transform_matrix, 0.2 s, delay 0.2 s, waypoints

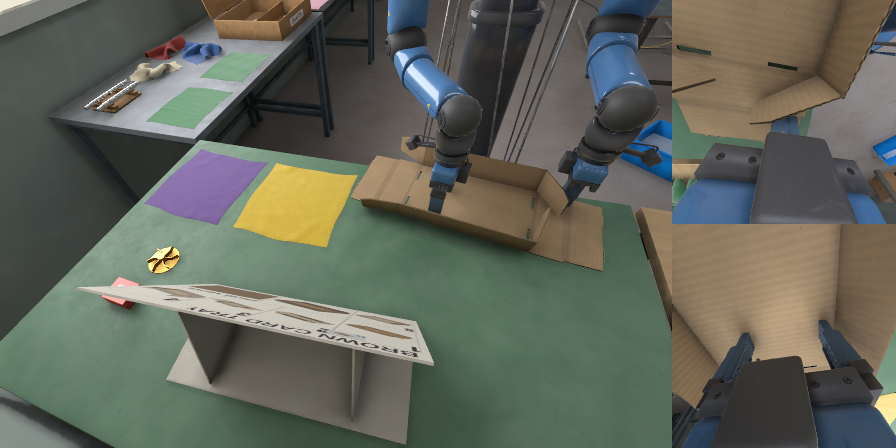R 342 -70 15, 0 0 -100, 99 -15 0, 94. L 291 196 28, -1 0 -100, -99 16 1, 0. Base. Camera 911 -94 578, -59 -27 -76, -32 94 -9
right matrix: 0.152 0.988 -0.001 0.342 0.988 -0.152 0.001 -0.070 0.001 -0.001 -1.000 0.015; gripper: 0.094
left matrix: -0.158 -0.987 -0.007 0.291 -0.987 0.158 0.000 0.196 0.001 0.007 -1.000 0.028; gripper: 0.000
base: 0.000 0.000 0.000

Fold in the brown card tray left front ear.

right matrix: 0.140 0.990 -0.019 0.341 0.990 -0.140 0.000 -0.069 -0.003 -0.019 -1.000 0.002
left matrix: -0.147 -0.989 -0.010 0.308 -0.989 0.147 0.006 0.149 -0.004 0.010 -1.000 0.026
